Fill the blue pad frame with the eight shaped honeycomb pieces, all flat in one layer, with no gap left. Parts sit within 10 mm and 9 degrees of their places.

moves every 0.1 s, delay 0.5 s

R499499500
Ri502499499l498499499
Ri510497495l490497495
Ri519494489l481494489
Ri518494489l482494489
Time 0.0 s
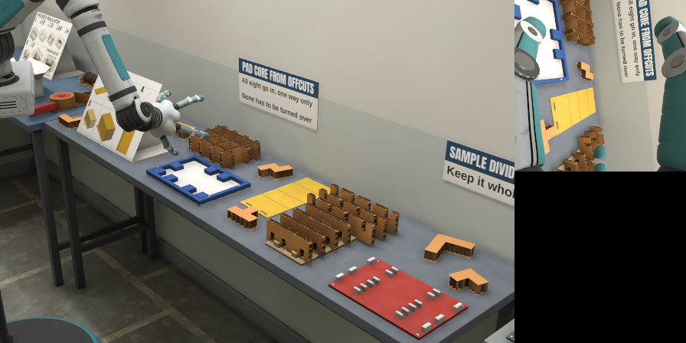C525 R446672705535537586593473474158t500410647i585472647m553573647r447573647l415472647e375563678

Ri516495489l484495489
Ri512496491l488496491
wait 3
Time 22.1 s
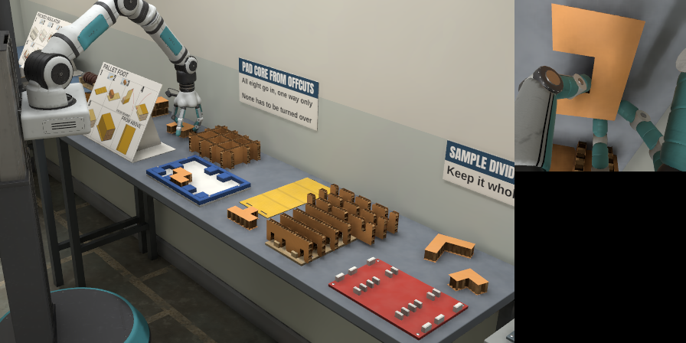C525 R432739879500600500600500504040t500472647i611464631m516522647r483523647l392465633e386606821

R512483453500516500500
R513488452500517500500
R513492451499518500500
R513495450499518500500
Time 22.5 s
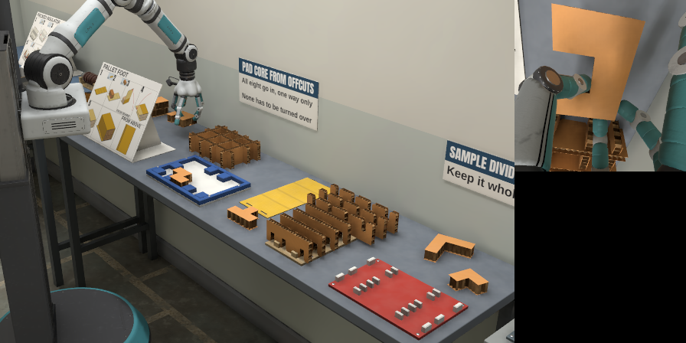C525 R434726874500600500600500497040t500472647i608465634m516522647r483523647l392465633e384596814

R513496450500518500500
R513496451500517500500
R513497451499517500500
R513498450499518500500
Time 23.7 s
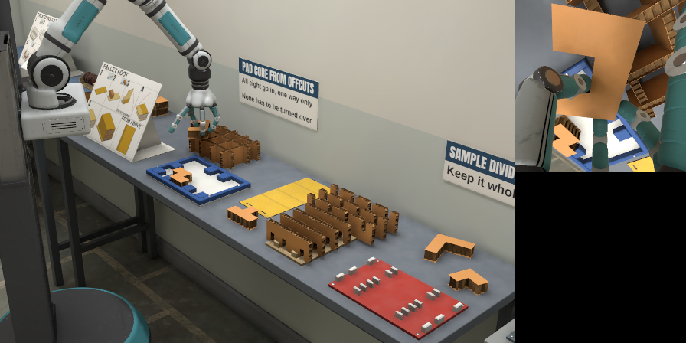C525 R452717811500600500568500427040t500472647i606465635m516522647r483523647l392465633e388580782

R513506451499518499500
R513510452499517499500
R512514453500516500500
R512515454500516500500
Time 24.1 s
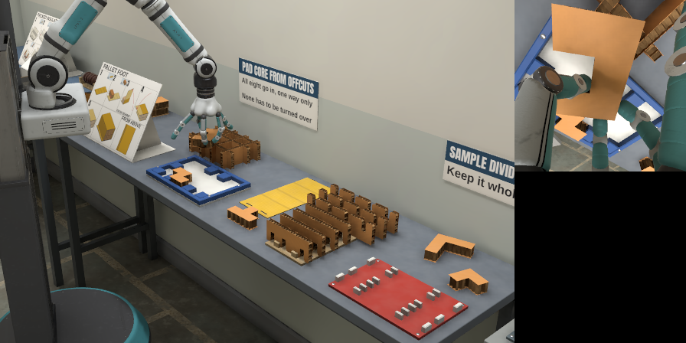C525 R459718789500600501545501411040t500472647i606465635m516522647r483523647l392465633e391580773

R510515459499515500500
R509514466499512499500
R506512477500508499500
R502509488500505500500
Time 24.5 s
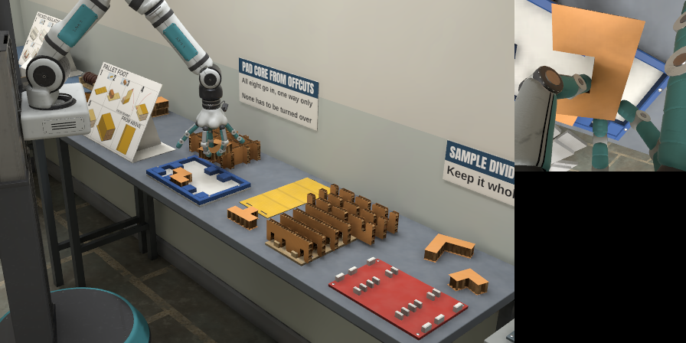C525 R465721767500600500520500402040t500472647i606465635m516522647r483523647l392465633e396583764

R500504495
hold
hold
Rm498499499l500500501
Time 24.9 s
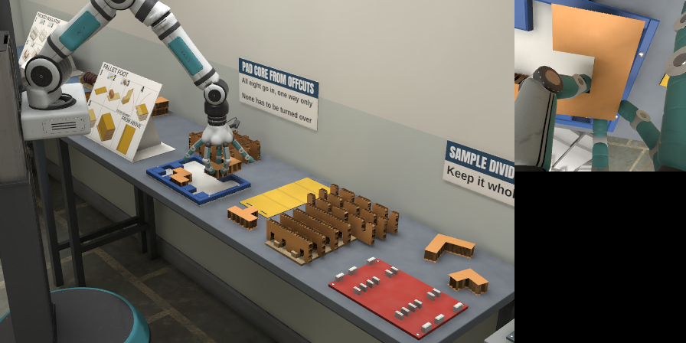C525 R470728749500600500497500400040t500472647i606465635m516522647r483523647l392465633e403589755

hold
hold
R499500501l500499500
hold
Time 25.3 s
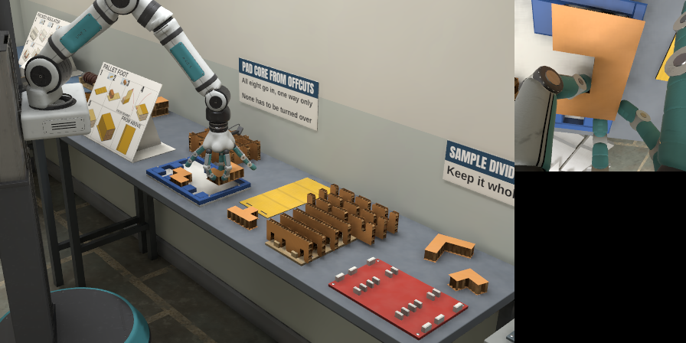C525 R471731746500600500493500400040t500472647i606465635m516522647r483523647l392465633e404591753

hold
R499499500
hold
hold
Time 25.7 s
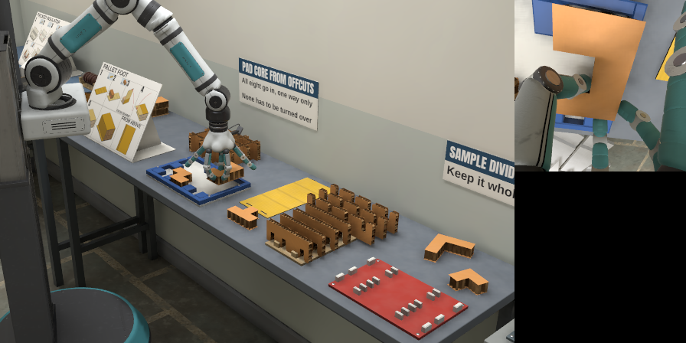C525 R471731746500600500493500400040t500472647i606465635m516523647r483523647l391465633e404591753

R499501500
R499503500
R499505500499499500500
R499506500
R499506500500500500500
R499506499
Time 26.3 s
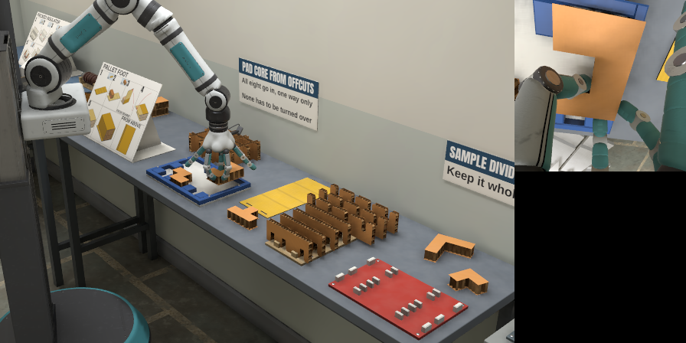C525 R471731747500600500493500400040t500472647i606465635m516523647r483523647l391464633e404591754

R499507499
R499507499t500501500i503499497m499499500l499500499
R499507500i501500499l499500500
R500507500t500499500i501500500m500501500r500501500
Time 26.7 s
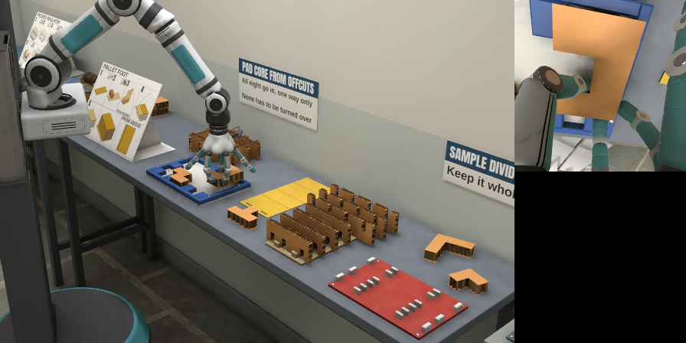C525 R471734747499600499494499400040t500472647i606465635m516523647r483523647l391464633e406592754

R500506500r499501500
R499504500t500499500m501501500r499501500
R499502500t500499500i501500499m501501500r499501500
Rt500497500i499500501m502503500r498503500
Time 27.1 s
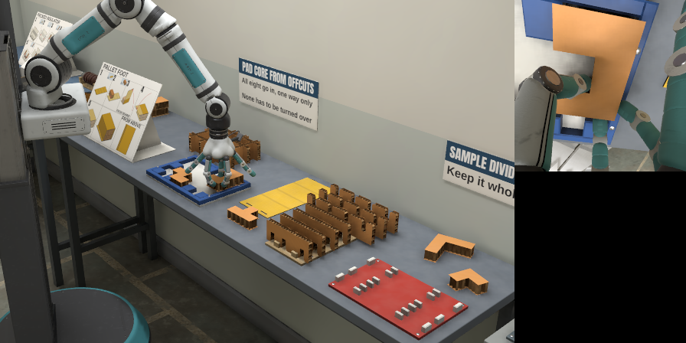C525 R471737746499600499494499400040t500472647i605466636m516523647r483523647l391464633e407594753

Rt500495500i502499499m503504500r497504500
Ri504498496r498503500l498500498
Ri505498495l497499498
Ri504499497
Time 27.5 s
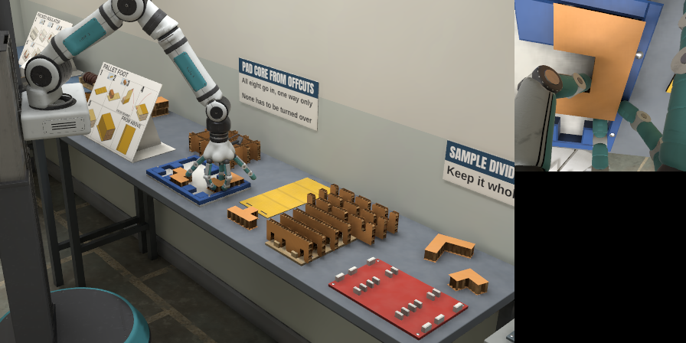C525 R471740747499600499494499400042t500471647i606466635m517524647r482524647l391464632e409596753

R499498499i506498495
R499494499i506498495
R499489499i503499497
R502483495500503500500
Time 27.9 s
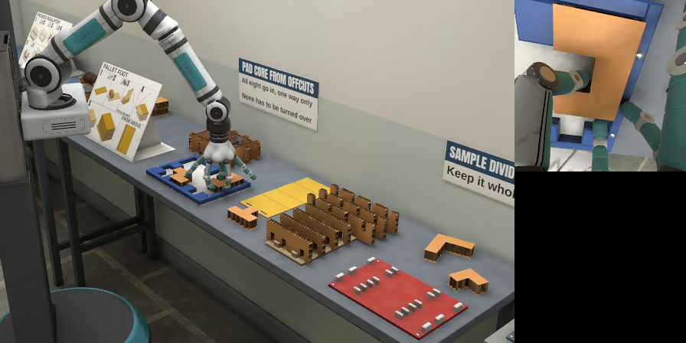C525 R471740747499600499494499400051t500466647i607465635m519527647r480527647l390464631e409597753

R505480488500506500500l499500499
R509484477500510500500
R513491469500514500500t500499500m501500500r500501500
R516495465500517500500t500496500m503503500r498504500
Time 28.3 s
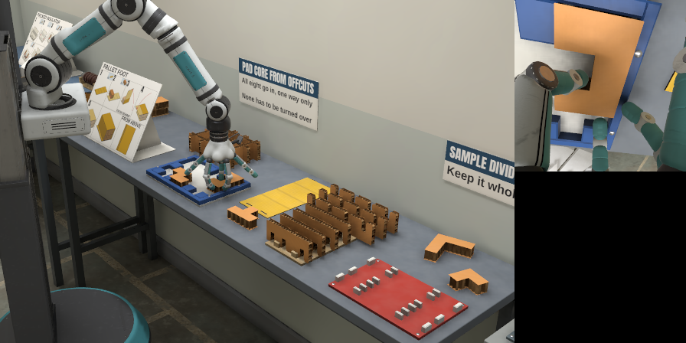C525 R471738746499600499494499400052t500466647i612463630m520528647r480528647l388463630e408596753

R516496464500517500500t500492500m505506500r496506500
R515496464500517499500t500490500m506509500r494508500
R515497464500517499500t500489500m507510500r493509500
R516497464500517500500t500489500m507509500r493509500
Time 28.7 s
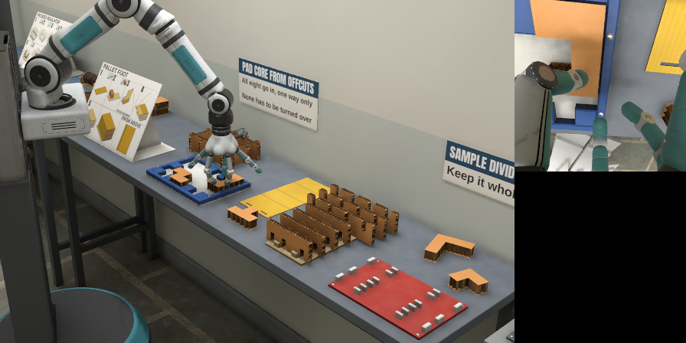C525 R474731739500600499482499402052t500466647i612463629m520528647r480528647l387463629e406593751

R516497464500517500500
R515497465499517499500m503504499
R513499467499516499500
R511503474500513500500
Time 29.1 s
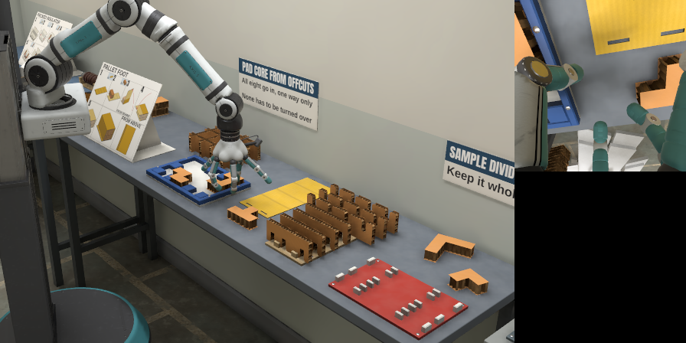C525 R482730723500600500457500410069t500457647i612463629m525534647r476534647l387463629e408598743

R508508481500509500500
R504511490499505499500
R501510496
R499505500
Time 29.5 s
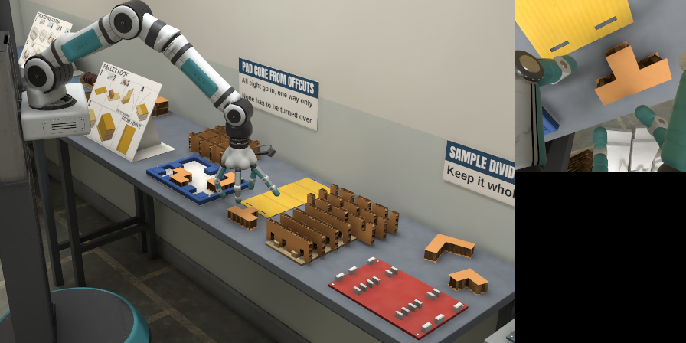C525 R489729707500600500435500424087t500448647i612463629m530541647r470541647l387463629e411605736

R499501501500500500500
R499499501
hold
hold
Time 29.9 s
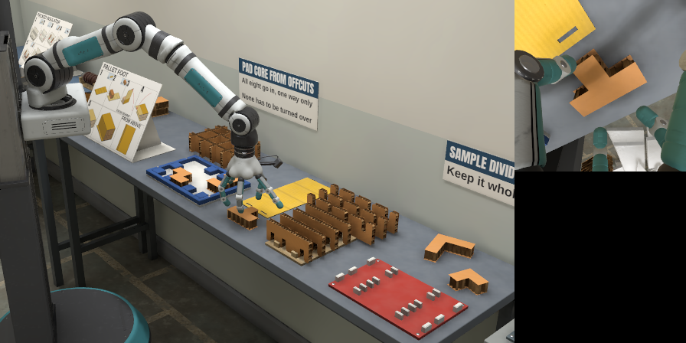C525 R492733700500600500426500433088t500448647i612463629m531542646r470541647l387463629e413613731

R499502501
R499506501
R499511501
R499514501500501500500
R499511500
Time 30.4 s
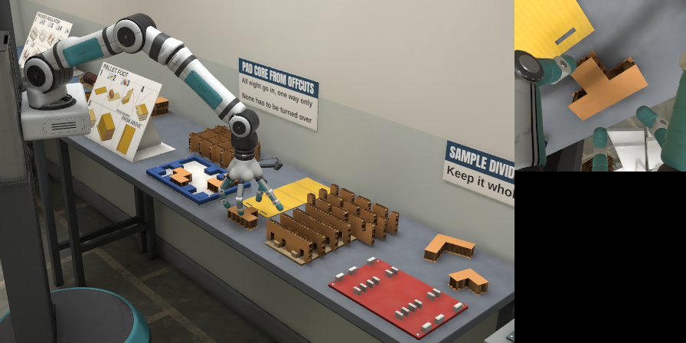C525 R492735700500600500426500433088t500448647i612463629m531542646r470541647l387463629e414614731

R499507500t500502500m499499501r501498500
R499504501t500506500m497496501r503496500
R499501501m497496500
Rt500506500m497496500r503495500
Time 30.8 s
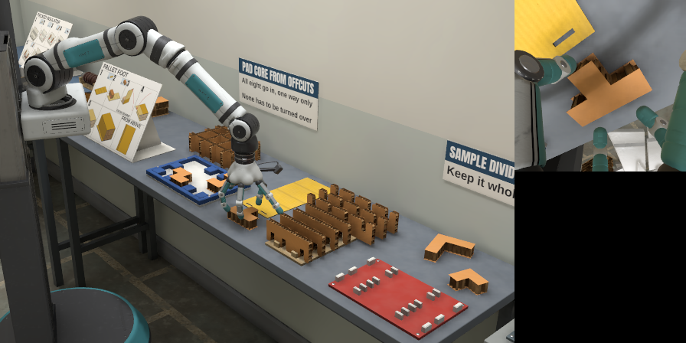C525 R492739700500600500426500433088t500448647i612463629m531542646r470541647l387463629e415616731

Rt500506500m497495500r503495500
R499499500t500503500m497496500r501498500
Rt500502499m499499499
R499498500t500503499i499501501r502498499l502501502
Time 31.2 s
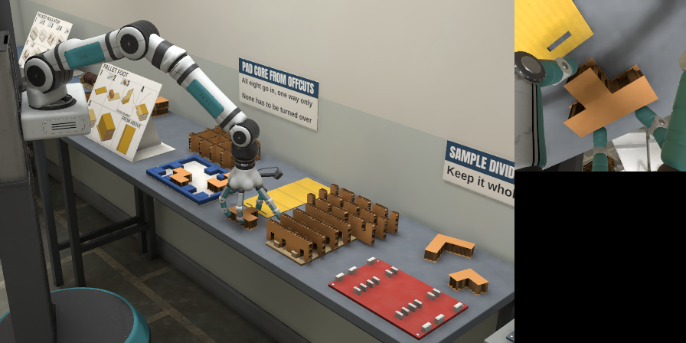C525 R493742700500600500425500434082t500451647i612463629m529540647r471539647l387463629e416619730

R499493501i497501502l503501503
R499485501i497501503m500499500r501498499l504501503
R498475501l503501503
R496468503500498500500
R490472511500494500500
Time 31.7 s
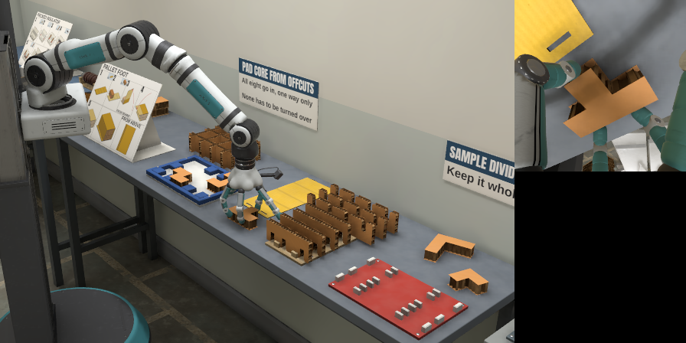C525 R493742700500600500425500434076t500454647i612463629m527538647r473537647l387463629e416619730

R483481521500489500500i500500499l500500499
R477488529500485500500
R473492533500483500500
R472494535500482500500i499500501
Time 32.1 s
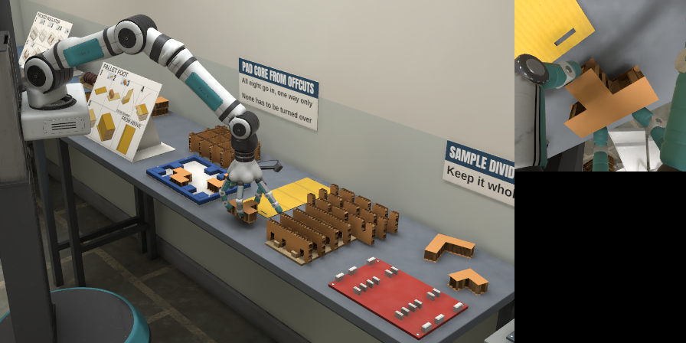C525 R492734701500600500426500433076t500455647i610464632m527538647r473537647l390464632e414615731

R472494535500481500500
R472495534500481501500
R472496534501481501500
R472497535501482500500
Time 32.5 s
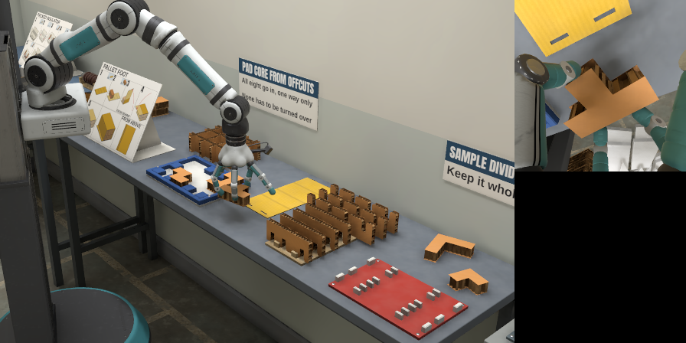C525 R484727710500600500439500421076t500455647i609465632m527538647r473537647l393465634e409602736

R471497535500482500500
R471498535500481500500
R472499534501481501500
R472500534501482501500
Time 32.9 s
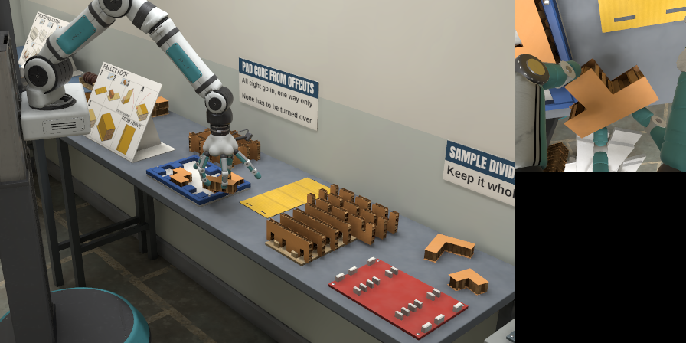C525 R472725726500600499465500406076t500455647i608465633m527538647r473537647l394465635e403591743

R472500534500482500500
R472501534500482500500
R472502534500482500500
R472503534501481500500
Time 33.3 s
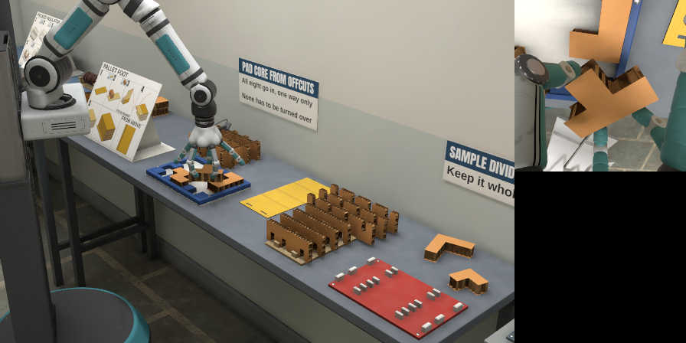C525 R460724741501600500493500400076t500455647i608465633m527538647r473537647l394465635e396583751

R472503534501481500500
R472504533500482501500
R472504533500482501500
R474505531501483500500
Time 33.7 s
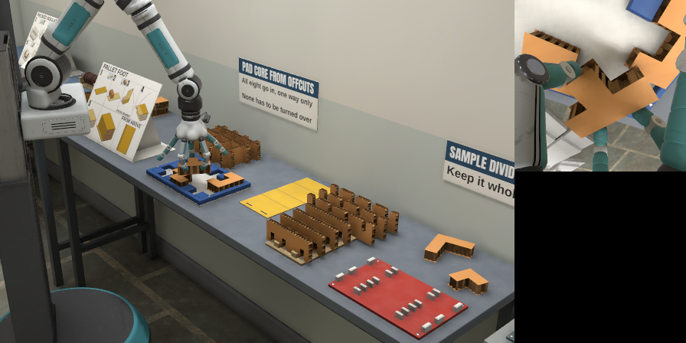C525 R447725757500600499521499402076t500455647i608465633m527538647r473537647l394465635e391578758

R478507526501485500500
R485508518501490500500
R490508510501494500500
R495504503
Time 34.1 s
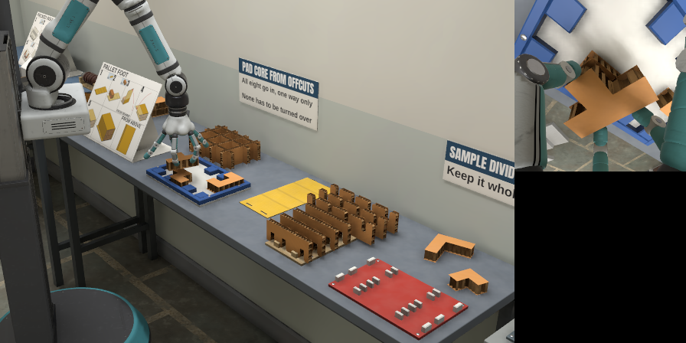C525 R435727772500600499548499412076t500455647i608465633m527538647r473537647l394465635e386575765

hold
R500499499
hold
hold
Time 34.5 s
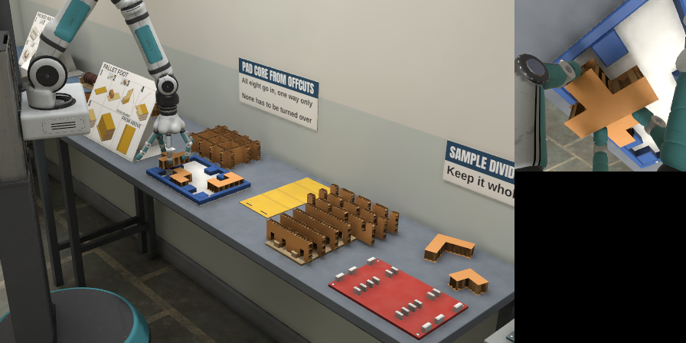C525 R427730782500600500564500423076t500455647i608465633m527538647r473537647l394465635e384575772

hold
hold
R499500498
hold
hold
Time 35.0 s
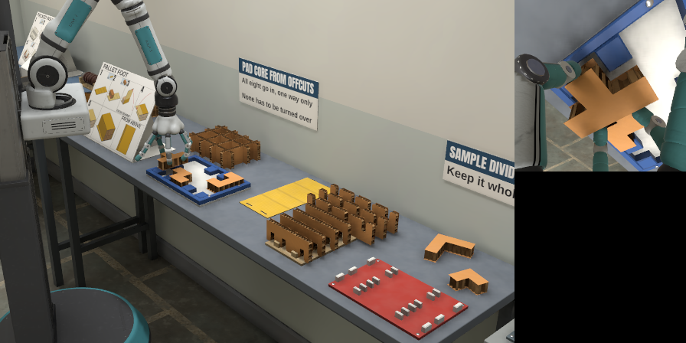C525 R426731783500600500565500424076t500455647i608465633m527538647r473537647l394465635e385576772

hold
R499501500
R499503500
R499505500
R499506499
R499506498
R500506498500500499500
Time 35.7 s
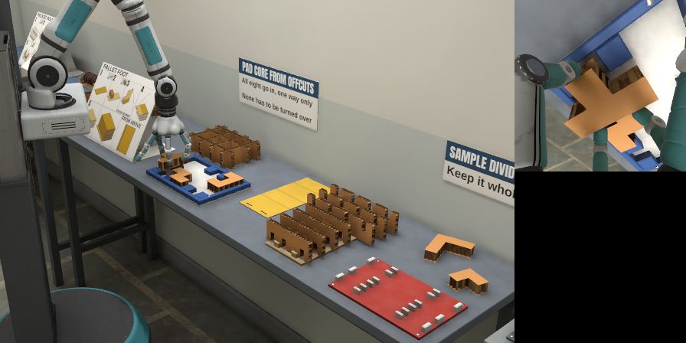C525 R426731783500600500565500424076t500455647i608465633m527538647r473537647l394465635e385576772

R500506499
R499507499t500502500r500498500l496499497
R499507499t500501500m500499500r500499500l499500499
R500507499t500499500m500501500r500501500l500500501
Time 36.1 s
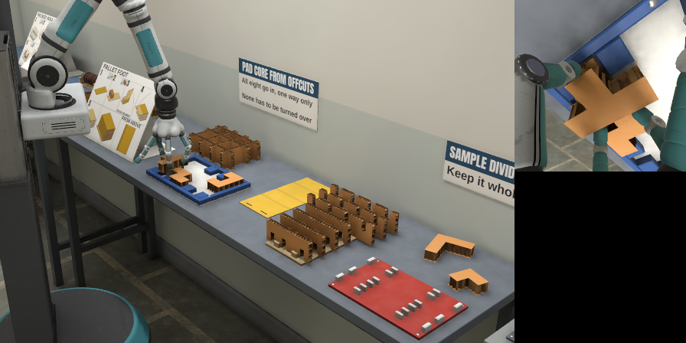C525 R426734783500600500565500424076t500455647i608465633m527538647r473537647l394465635e387577773

R499506499m501501500r500501500l501500500
R499505499t500499500r499501500
Rt500499500m501501500r499501500
Rt500497500m502503500r498503500
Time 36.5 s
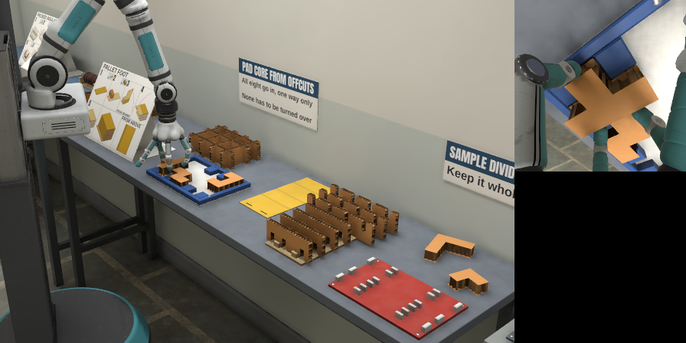C525 R426737783501600500565499424076t500455647i608465633m527538647r473537647l394465635e390579774

Rt500494500i502500499m503504500r497504500l497499498
Ri503499497m502503500l495499496
Ri503499497r498502500
Ri503499497l496499496
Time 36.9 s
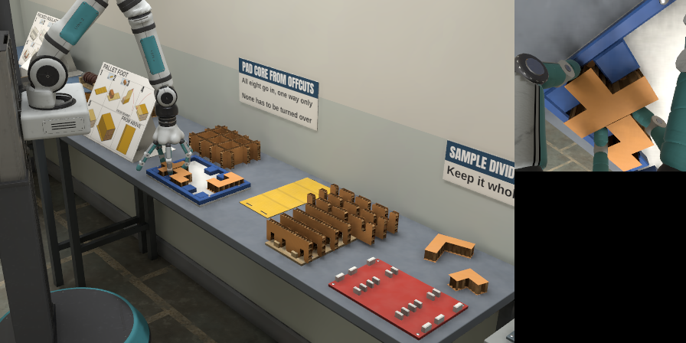C525 R426740783501600500565499424078t500453647i608465633m528539647r473538647l395466636e393581774

Rl497499497
R499494499
R499487499l498499499
R497475497
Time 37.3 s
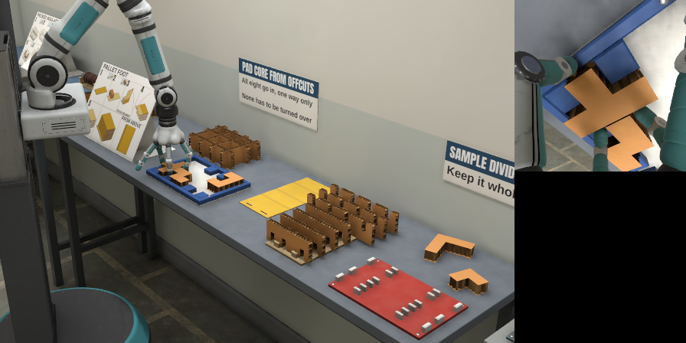C525 R426740783501600500565499424086t500448647i609464632m530542647r471542647l392465633e393581774

R495465495
R492457493
R489454491
R488452489
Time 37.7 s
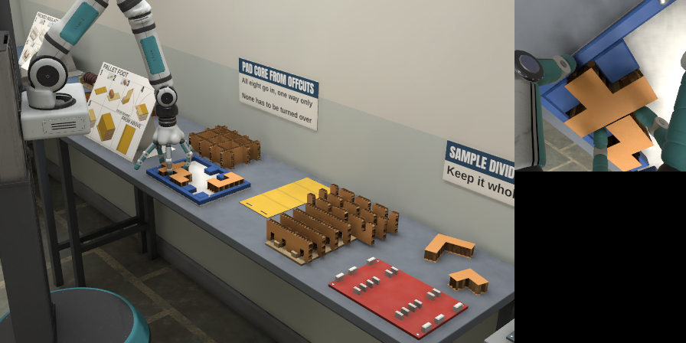C525 R426739783501600500565499424088t500447647i612463630m530542647r470542647l388464630e392581774

R488452489
R488452489
R488453490
R489457491t500501500
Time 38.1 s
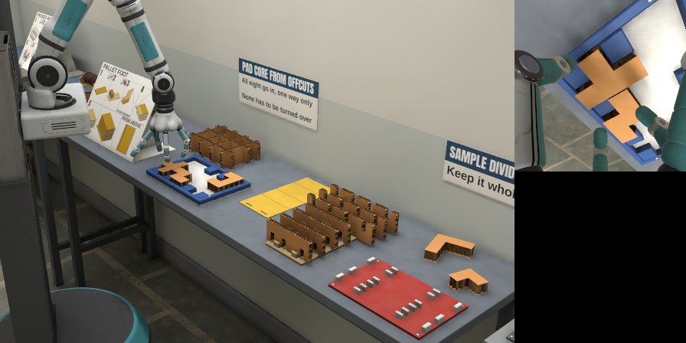C525 R424725781501600500565499424088t500447647i612463630m530542647r470542647l387463629e378571770

R491463491
R494474493
R496484496
R499493498
